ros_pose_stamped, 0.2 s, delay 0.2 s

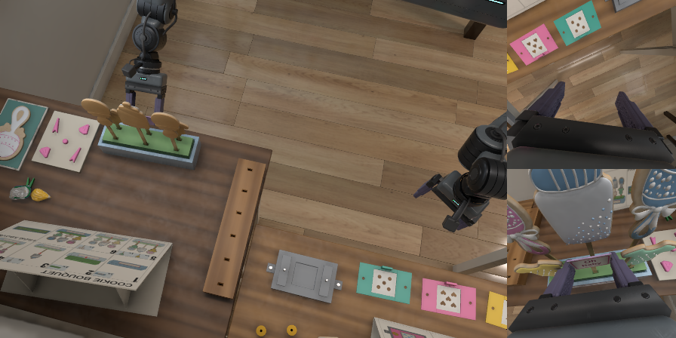R 352 -608 152, 76 11 -64, 15 -99 1, 65. L 361 156 222, 3 -10 -99, -47 -88 7, 94. Base. Camera 767 -154 1194, -34 -12 -93, -34 94 1
right_pose: {position: {x: 0.3525, y: -0.6081, z: 0.1522}, orientation: {x: -0.903, y: -0.072, z: -0.422, w: 0.029}}
right_gripper: {position: 0.0649}
left_pose: {position: {x: 0.3608, y: 0.1557, z: 0.2220}, orientation: {x: 0.970, y: -0.239, z: 0.028, w: 0.045}}
left_gripper: {position: 0.0940}
base: {forward: 0.0000, left: 0.0000, turn_left: 0.000}

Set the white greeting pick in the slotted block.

right_pose: {position: {x: 0.3527, y: -0.6081, z: 0.1246}, orientation: {x: -0.903, y: -0.072, z: -0.423, w: 0.027}}
right_gripper: {position: 0.0560}
left_pose: {position: {x: 0.3608, y: 0.1560, z: 0.2221}, orientation: {x: 0.970, y: -0.239, z: 0.028, w: 0.045}}
base: {forward: -0.0001, left: -0.0001, turn_left: 0.000}
